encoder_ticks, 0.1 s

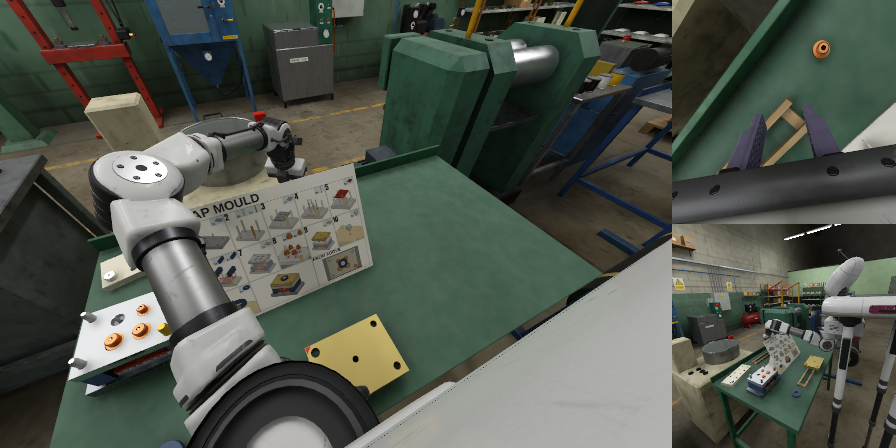R joints -21 109 112 76 -113 -62 -13, 874 -179 103, 18 -14 -97, -59 -81 1, 42. Torso joints 673. Base. Head -26 47. Camera 242 -35 605, 62 -30 -73, -43 -90 0
1813,3293,3325,2909,768,1346,1905,42,673,0,0,2048,1756,2581

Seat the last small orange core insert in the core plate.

1915,3280,3362,2839,774,1339,1795,42,672,0,0,2048,1756,2581
